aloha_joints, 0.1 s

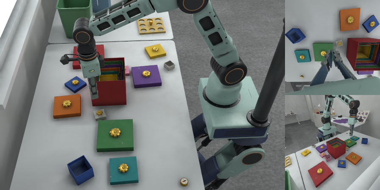R joints -11 24 -11 92 5 64 -16, 535 24 992, 0 -1 -100, 26 -97 1, 5. Torso joints 304. Base. Camera 390 899 1857, -3 -70 -71, -100 5 0
[-0.196, 0.422, -0.191, 1.608, 0.079, 1.123, -0.272, 0.04, 0.304, 0.000, 0.000, 0.000]

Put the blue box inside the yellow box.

[-0.277, 0.480, -0.183, 1.566, 0.097, 1.106, -0.267, 0.05, 0.305, 0.000, 0.000, 0.000]
